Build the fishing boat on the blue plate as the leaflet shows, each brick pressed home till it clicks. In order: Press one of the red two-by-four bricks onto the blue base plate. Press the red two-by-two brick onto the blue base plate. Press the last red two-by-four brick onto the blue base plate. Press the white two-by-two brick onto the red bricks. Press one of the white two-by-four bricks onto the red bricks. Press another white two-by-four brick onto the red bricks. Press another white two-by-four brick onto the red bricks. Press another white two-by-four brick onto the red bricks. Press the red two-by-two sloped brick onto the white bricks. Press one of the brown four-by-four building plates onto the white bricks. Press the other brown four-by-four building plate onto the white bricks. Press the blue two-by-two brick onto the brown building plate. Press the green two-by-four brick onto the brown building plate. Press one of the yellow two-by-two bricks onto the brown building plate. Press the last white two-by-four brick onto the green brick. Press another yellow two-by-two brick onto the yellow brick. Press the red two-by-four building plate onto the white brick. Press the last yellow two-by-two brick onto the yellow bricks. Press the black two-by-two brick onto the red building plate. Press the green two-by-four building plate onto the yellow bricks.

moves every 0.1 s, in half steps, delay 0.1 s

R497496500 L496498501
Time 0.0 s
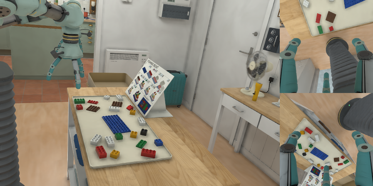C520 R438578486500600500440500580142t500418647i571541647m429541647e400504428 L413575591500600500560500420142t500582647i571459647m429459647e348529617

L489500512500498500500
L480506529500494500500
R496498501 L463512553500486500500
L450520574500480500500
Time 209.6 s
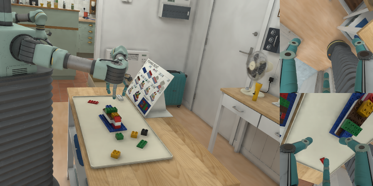C520 R479626588499600498410499457079t500452647i541523647m459524647e479573522 L332600688500600500600500507142t500582647i571459647m429459647e266552667

R497506639
R496512637503502497500
R496518637
R495530633
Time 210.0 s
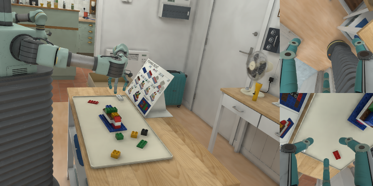C520 R479628612499600499409499458079t500453647i541523647m459524647e474574545 L332600688500600500600500507142t500582647i571459647m429459647e266552667

R497542626
R498558599
R499570568
R499568534
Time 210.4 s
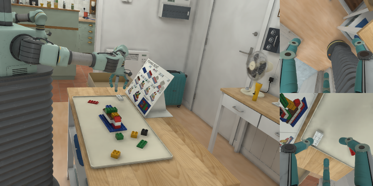C520 R478634631499600499409499458079t500453647i541523647m459524647e466575561 L332600688500600500600500507142t500582647i571459647m429459647e266552667

R500554513
R500530500
hold
hold
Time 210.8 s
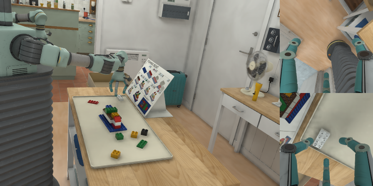C520 R478644636500600500409499458079t500453647i541523647m459524647e461580567 L332600688500600500600500507142t500582647i571459647m429459647e266552667

hold
R500498497t500495500i492496500m508495500
Ri493497503m507496503
Ri494497503
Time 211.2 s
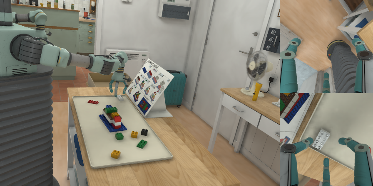C520 R478644636500600500409500458075t500450647i538521647m462522647e461580567 L332600688500600500600500507142t500582647i571459647m429459647e266552667

Ri493497502m507496502
Ri491495501m509495501
Ri490494500m510494500
Ri490494499m511494499
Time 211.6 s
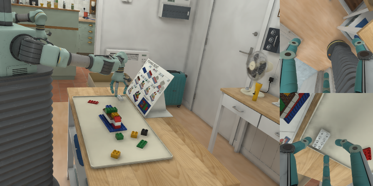C520 R478644636500600500409500458062t500448647i528516650m472516650e461580567 L332600688500600500600500507142t500582647i571459647m429459647e266552667

Ri489493498m511494498
Ri489494498m511494498
Ri490494498m510494498
hold
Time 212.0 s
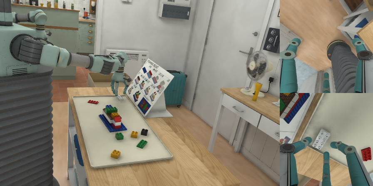C520 R478644636500600500409500458045t500448647i517510648m483510648e461580567 L332600688500600500600500507142t500582647i571459647m429459647e266552667

hold
hold
R501514494
R502528493
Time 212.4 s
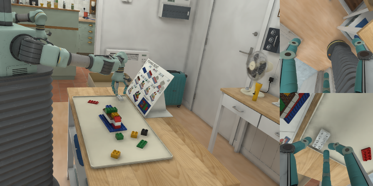C520 R479645636500600500409500458037t500448647i512507647m488507647e461581567 L332600688500600500600500507142t500582647i571459647m429459647e266552667

R501538494
R499532496
R499518496
hold
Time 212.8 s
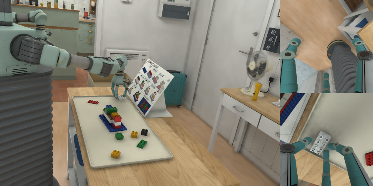C520 R479650636500600500409500458037t500448647i512507647m488507647e460583568 L332600688500600500600500507142t500582647i571459647m429459647e266552667

hold
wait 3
Rt500505500i495497500m505497500
hold
Rt500505500i495497500m505497500
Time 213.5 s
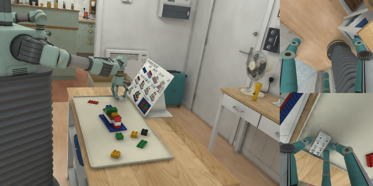C520 R479651635500600500409500458035t500449647i511506647m489506647e460584567 L332600688500600500600500507142t500582647i571459647m429459647e266552667

Rt500505500i495497500m505497500
Rt500505500
Rt500505500i496498499
Rt500505500
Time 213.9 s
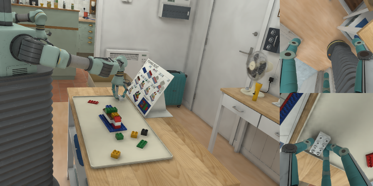C520 R479651635500600500409500458024t500455647i507503648m493503648e460584567 L332600688500600500600500507142t500582647i571459647m429459647e266552667

Rt500504499i492496495m508496495
Rt500514497i480490487m520489487
Rt500523493i471484476m529484476
Rt500526492i469483473m532483472
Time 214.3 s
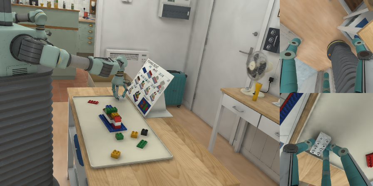C520 R479651635500600500409500458020t500458647i506502647m494502648e460584567 L332600688500600500600500507142t500582647i571459647m429459647e266552667

Rt500526492i468483473m532483472
hold
hold
R499476496
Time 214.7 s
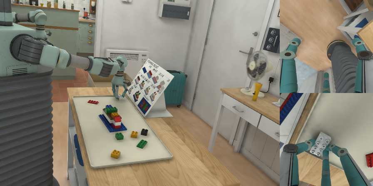C520 R479651635500600500409500458018t500459646i505501647m495501647e460584567 L332600688500600500600500507142t500582647i571459647m429459647e266552667

R499454493500504500500
R499426483502510499500
R498414466502518499500
R496418444500530500500
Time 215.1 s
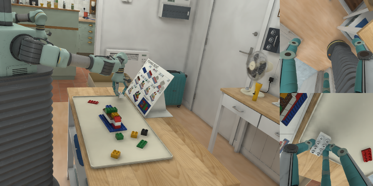C520 R479643634500600500408500461018t500459646i505501647m495501647e462581566 L332600688500600500600500507142t500582647i571459647m429459647e266552667

R496432429500540500500
R496450419500546503500
R494464417501548502500
R494472417501548502500
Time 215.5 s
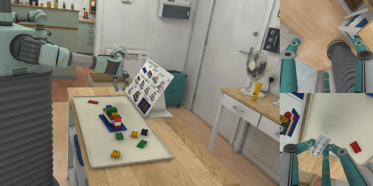C520 R478632622500600501401501485018t500459646i505501647m495501647e472576551 L332600688500600500600500507142t500582647i571459647m429459647e266552667

R494480417500548500500
R496482416498548501500e521512431
R496486416498548501500e517516429
R496488416498548501500
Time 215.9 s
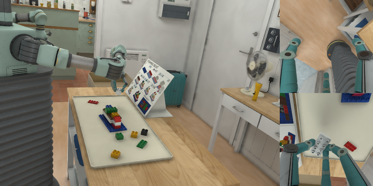C520 R477629608501600501401501513018t500459646i505501647m495501647e476578537 L332600688500600500600500507142t500582647i571459647m429459647e266552667

R494490417500548500500
R494492417500548500500
R494492417500548500500
R494494417500548500500e508502427
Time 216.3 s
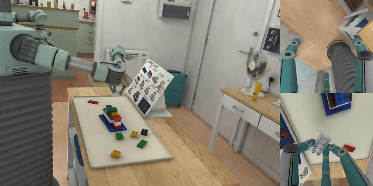C520 R476628595501600501409501540018t500459646i505501647m495501647e478580524 L332600688500600500600500507142t500582647i571459647m429459647e266552667

R496494419500548500500e506496425
R494496417500548500500
R494496417500548503500
R494498417501548502500
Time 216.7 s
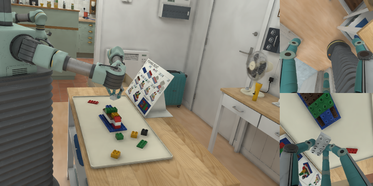C520 R475627583501600501421501561018t500459646i505501647m495501647e478580515 L332600688500600500600500507142t500582647i571459647m429459647e266552667

R496500419500548500500
R495502424500544500500
R496502431500540500500
R496502444500532500500
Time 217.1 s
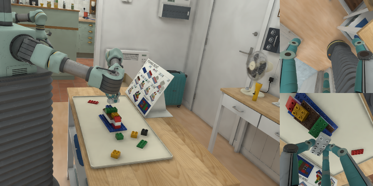C520 R475628570501600501440500580018t500459646i505501647m495501647e477581501 L332600688500600500600500507142t500582647i571459647m429459647e266552667

R496504454498526501500
R498508468498518501500
R498512478498512501500
R498512488500506500500
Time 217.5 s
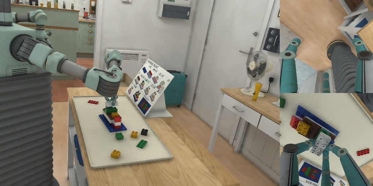C520 R474629562501600500454500589018t500459646i505501647m495501647e475581493 L332600688500600500600500507142t500582647i571459647m429459647e266552667

R498512494
hold
hold
hold
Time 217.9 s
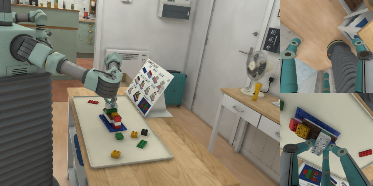C520 R474631562501600500455500589018t500459646i505501647m495501647e475582492 L332600688500600500600500507142t500582647i571459647m429459647e266552667

hold
R500504500
R500510500501498502500
R500514500
R499512498
hold
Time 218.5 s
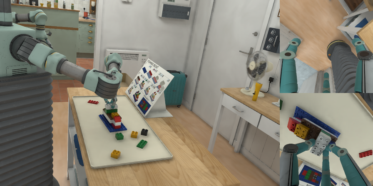C520 R474633562500600500454500589018t500459646i505501647m495501647e475583492 L332600688500600500600500507142t500582647i571459647m429459647e266552667

hold
hold
hold
hold
R500510497501500502500
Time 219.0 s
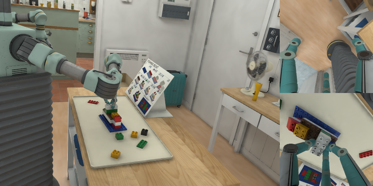C520 R474633562501600500454500589018t500459646i505501647m495501647e475583492 L332600688500600500600500507142t500582647i571459647m429459647e266552667

R499514496
R498520494504500502500
R498526494t500526492
R497532493505500503500
R498534494504500505500
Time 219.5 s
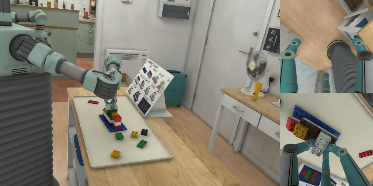C520 R474634562501600502454499589018t500459646i504501647m495501647e474583491 L332600688500600500600500507142t500582647i571459647m429459647e266552667

R495532494
hold
hold
hold
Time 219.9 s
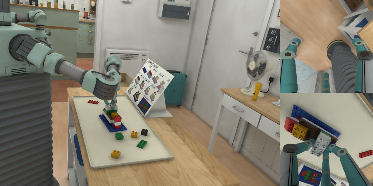C520 R474634562501600503454498589017t500460646i504501647m495501647e474584490 L332600688500600500600500507142t500582647i571459647m429459647e266552667

R497516497498500504500t500513497i483491488m518491488
R499502498496500501500t500501500i499500500m501500500
R499498498t500499500i501501500m499501500
R500498497t500498500i502502500m498502500
Rt500498500i503502500m497502500
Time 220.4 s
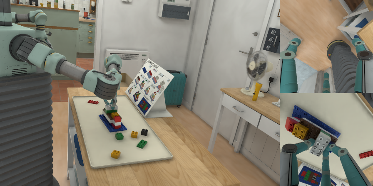C520 R474634562501600501454500589021t500457646i506502647m494501647e475583492 L332600688500600500600500507142t500582647i571459647m429459647e266552667

R499494496t500493500i509506500m490506500
R501480494500498500500t500484500i523514499m476515499
R507462489500494500500t500480501i530518500m468520499
R518454475500486500500t500487500i527516499m473517499
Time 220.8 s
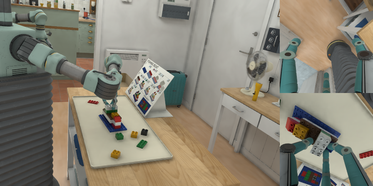C520 R474633562500600501453499588050t500445646i519510647m480511647e475582491 L332600688500600500600500507142t500582647i571459647m429459647e266552667

R530456458500476500500t500497500i516510500m485510500
R541466443500466500500t500504500m494504500
R548476435500458500500t500506500
R550486431500456500500t500506500
